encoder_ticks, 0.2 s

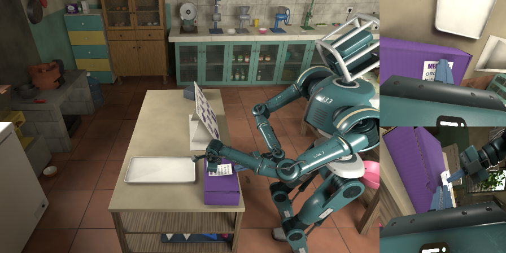R joints 55 4 -106 94 -23 -88 15, 468 84 105, 96 14 -25, 25 0 97, 4. L joints 61 14 -53 54 68 -80 27, 604 76 97, 7 -38 -92, -3 -93 38, 0. Torso joints 423. Base. Camera 681 1025 980, 1 -83 -55, -100 -1 -1
2671,2095,844,3116,1784,1048,2217,4,2739,2209,1442,2667,2823,1143,2358,0,423,0,0,2048

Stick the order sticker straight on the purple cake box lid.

2643,2120,820,3157,1753,1015,2226,0,2737,2206,1441,2657,2819,1150,2352,0,423,0,0,2048
